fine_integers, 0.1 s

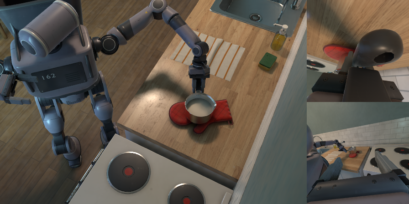R 297 -99 339, 36 93 -7, 93 -36 0, 94. L 321 618 66, 46 -13 -88, 26 97 -1, 30. Camera 1129 151 1362, -52 15 -84, 29 96 -1
29687,-9889,33918,-15400,-10479,-14302,9400,32050,61755,6622,3376,26194,-1043,3042

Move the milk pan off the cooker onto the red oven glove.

29747,-9875,33924,-15403,-10477,-14296,9400,32216,61688,6356,3395,26298,-1021,6641
